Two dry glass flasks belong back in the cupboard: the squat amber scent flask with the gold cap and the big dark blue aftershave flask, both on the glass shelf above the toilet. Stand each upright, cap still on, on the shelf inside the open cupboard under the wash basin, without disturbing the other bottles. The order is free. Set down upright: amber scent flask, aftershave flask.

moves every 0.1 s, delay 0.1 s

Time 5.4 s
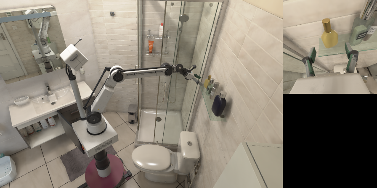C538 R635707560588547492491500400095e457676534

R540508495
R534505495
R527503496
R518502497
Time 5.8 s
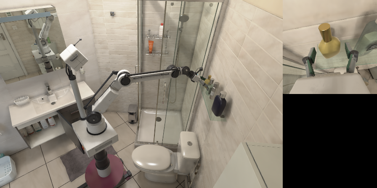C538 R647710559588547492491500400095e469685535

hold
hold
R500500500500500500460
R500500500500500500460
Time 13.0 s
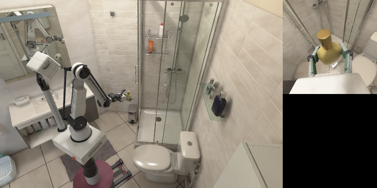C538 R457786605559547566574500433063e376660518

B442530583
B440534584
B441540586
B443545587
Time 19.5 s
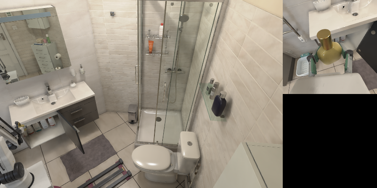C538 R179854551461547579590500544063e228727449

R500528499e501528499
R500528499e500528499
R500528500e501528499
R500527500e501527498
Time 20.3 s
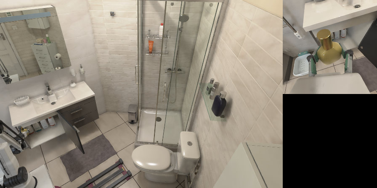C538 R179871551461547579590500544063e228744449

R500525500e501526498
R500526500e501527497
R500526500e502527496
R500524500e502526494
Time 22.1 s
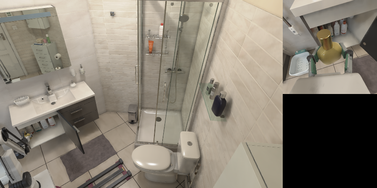C538 R179890551461547579590500544063e230764447

R500513500
hold
hold
hold
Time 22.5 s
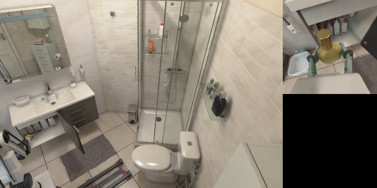C538 R179893551461547579590500544063e230768446

R496506508
R492511517
R486519530
R481526538
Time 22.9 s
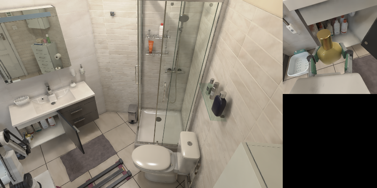C538 R177896555461547579590500544063e227770452

R478534545
R476540548
R475545549
R476548548
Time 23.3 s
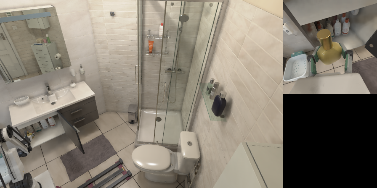C538 R169908569461547579590500544063e218780470

R477551546
R478553545
R479555543
R480556541
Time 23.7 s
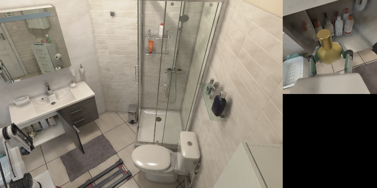C538 R162924584461547579590500544063e209796487

R481557539
R482559537
R483561535
R485562533
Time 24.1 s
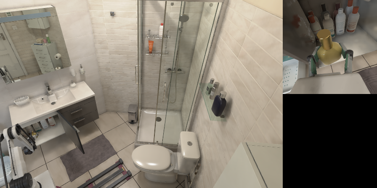C538 R156943596461547579590500544063e203814500

R485561533
R485558533
R483553536
R482546538
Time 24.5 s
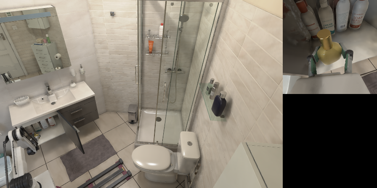C538 R150962607461547579590500544063e198834509

R482539538
R484533534
R489527524
R494523514
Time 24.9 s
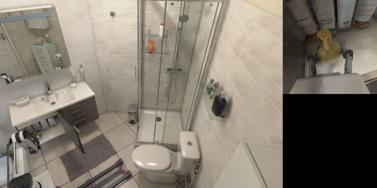C538 R145973617461547579590500544063e197845512

R497519506
R499516501
R500511500
hold
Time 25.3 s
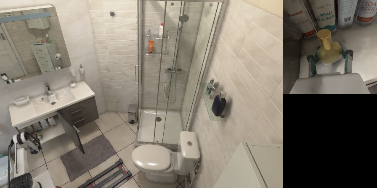C538 R144979619461547579590500544063e196854514

hold
hold
R500503500500500500527
R500502500
R500501500
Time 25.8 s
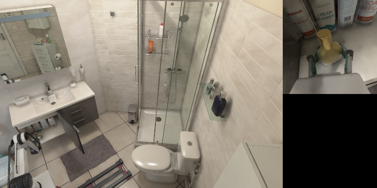C538 R144980619461547579590500544072e196854514

R501497499
R504493492
R507488485
R511480475
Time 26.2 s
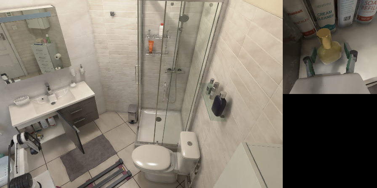C538 R145978617461547579590500544091e196852514

R514472470
R515459469
R514449471
R513441472
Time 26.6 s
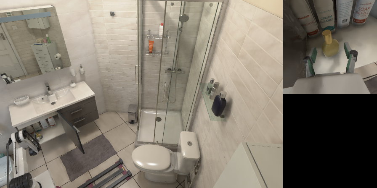C538 R150967608461547579590500544091e198838511

R513438472
R514437470
R515438468
R516439465
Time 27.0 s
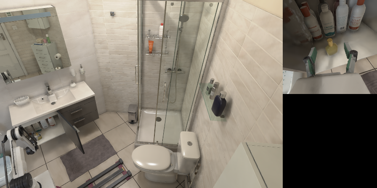C538 R154947599461547579590500544091e202818502

R517441463
R518443460
R519445459
R520446457
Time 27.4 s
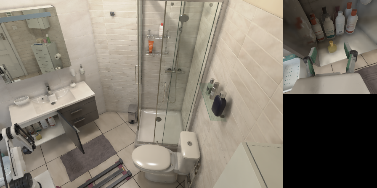C538 R160928587461547579590500544091e208800490

R521448456
R522450454
R522452453
R523454451
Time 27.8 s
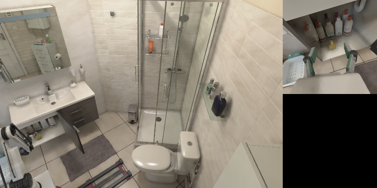C538 R167912573461547579590500544091e215784475

R523456450
R523461451
R522467454
R518475462
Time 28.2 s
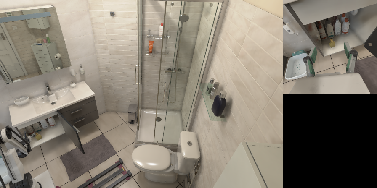C538 R175899557461547579590500544090e224772456

R514482471
R508490482
hold
hold
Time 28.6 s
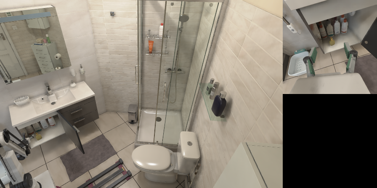C538 R178894550461547579590500544090e229768447

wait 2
R500499500
R500495500e500495500
R500490500e500489500
R500483500e500482501
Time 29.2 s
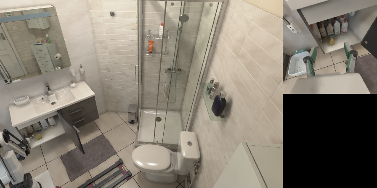C538 R178894550461547579590500544091e229767447

R500477500e500476501
R500471500e501471497
R500465500e504468493
R500465500e504468491
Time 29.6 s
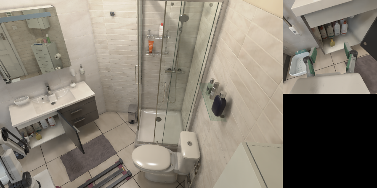C538 R178886550461547579590500544091e229758447

R500466500e504469492
R500470500e501471498
R500471500e501471499
R500471500e500471500
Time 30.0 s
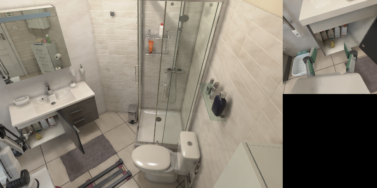C538 R178877550461547579590500544090e230751445

R500470500e500470499
R500470500e500470499
R500470500e501470499
R500470500e501470499
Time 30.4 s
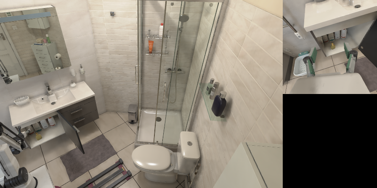C538 R178866550461547579590500544091e230739445

R500470500e500470499
R500471500e500470500
R500470500e500470500
R500471500e500471501
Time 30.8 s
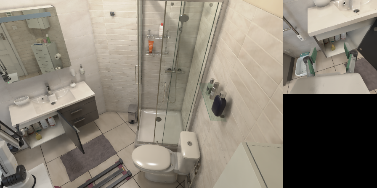C538 R178857550461547579590500544090e230730445

R500471500e500471500
R500471500e501471499
R500471500e500471500
R500472500e500471500
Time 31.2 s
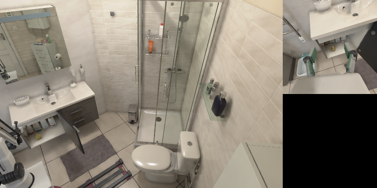C538 R178847550461547579590500544090e230720445

R500475500e497473506
R500480501e496477508
R500487501e497484506
Re499492503
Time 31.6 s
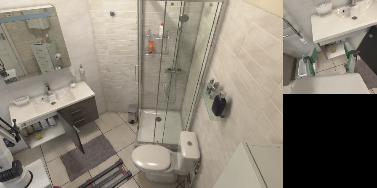C538 R178840550461547579590500544090e229713447

hold
hold
hold
B500498497
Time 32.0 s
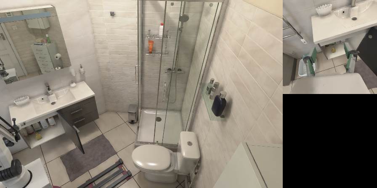C538 R178839550461547579590500544090e229712447

B500495492
B499491485
B499488478
B500484472
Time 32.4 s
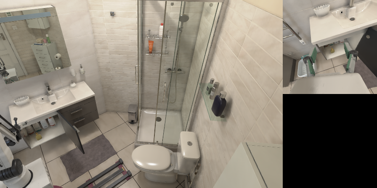C538 R183839552463547580591500542090e231712449

B500479466
B500474460
B501470453
B502466448
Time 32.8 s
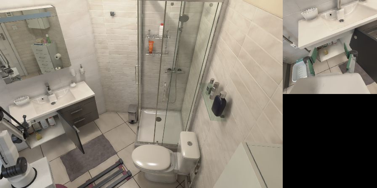C538 R207839565472547584595501532090e246712458

B504461443
B506457438
B509452433
B512449429
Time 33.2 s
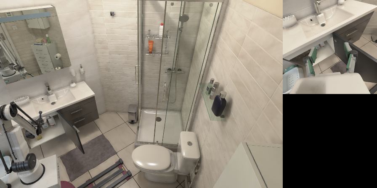C538 R247839582487547587599501515090e268712471

B516445426
B520442422
B525439419
B530438417
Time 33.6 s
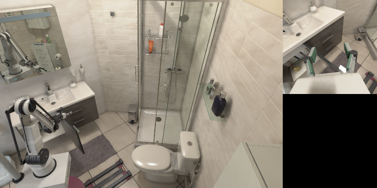C538 R302839598506547588600501493090e298712486

B535438415
B539439413
B544440412
B548442412
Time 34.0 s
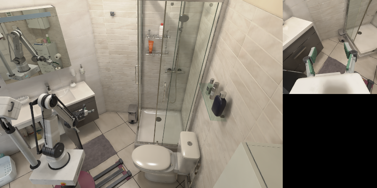C538 R365839609528547584595501468090e333712503

B552446412
B555450413
B556454414
B557459416
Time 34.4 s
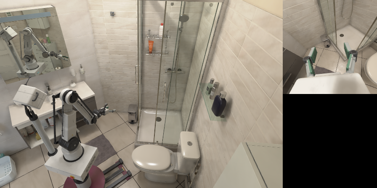C538 R427839611548547574584501445090e368712516

B557465418
R499500500 B557470420
B555475423
B552480426
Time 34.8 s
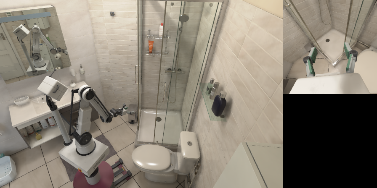C538 R478839603564547560568501427090e398712526

B549484430
B545488435
B541491440
B537494445
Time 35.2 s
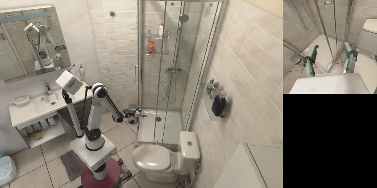C538 R511839593574547548554501416090e414712531

B533496450
B528498455
B523499461
B519500468
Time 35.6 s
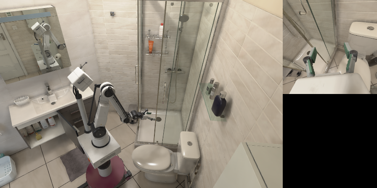C538 R536839579581547535539501408090e431712534

B516500474
B512500480
B508501487
B503501494
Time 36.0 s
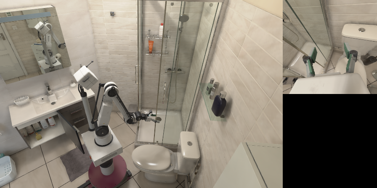C538 R545839572584547529532501405090e437712535

hold
hold
hold
hold
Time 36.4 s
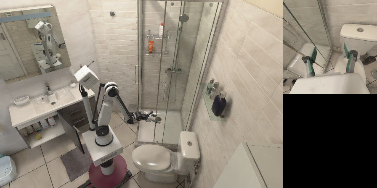C538 R545839572584547528532500405090e437712535

hold
R507493496500500499536
R515484490500501499500
R525471483500502498500
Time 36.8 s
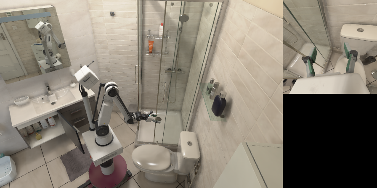C538 R546838571584546528532500405093e436712534

R531461477500503498500
R535452471501503497500
R536446467501503497500
R535442464501503496500
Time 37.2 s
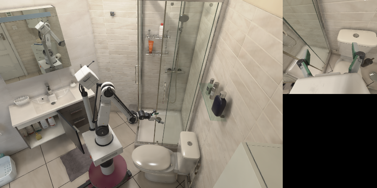C538 R556826564585545526529500404126e425709529

R534441462501503496500
R532440461501503496500
R531439461501503496500
R529439461501503496500
